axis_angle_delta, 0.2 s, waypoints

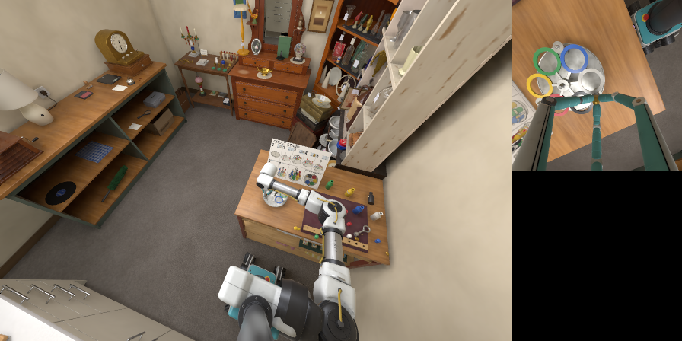R 542 144 900, 0 0 -100, -57 82 0, 9, tips 0 -12 197, 9 4 198, -9 5 198. Base. Camera 46 23 1971, 51 20 -84, 37 -93 0

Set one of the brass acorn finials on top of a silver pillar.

position: 0.0 0.0 -0.3; rotation: -0.59 -0.20 -0.78 0.5; gripper: 0.0; thumb: 0.0 1.1 -0.4; index: -1.5 -0.8 -0.6; middle: 1.5 -0.9 -0.6
base: 0.0 0.0 0.0
